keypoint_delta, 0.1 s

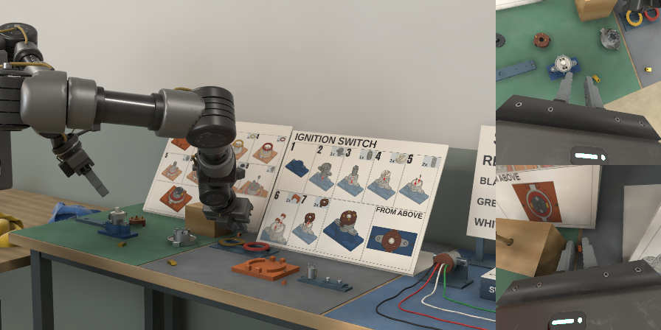R -20 467 1903, 27 64 71, 94 0 -35, 16. L -356 365 1863, 55 81 20, 35 0 -94, 23. Base. Camera 491, 0 16 99, 100 -1 0

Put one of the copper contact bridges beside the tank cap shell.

R500504499500501500500500500 L500500499 B500500500
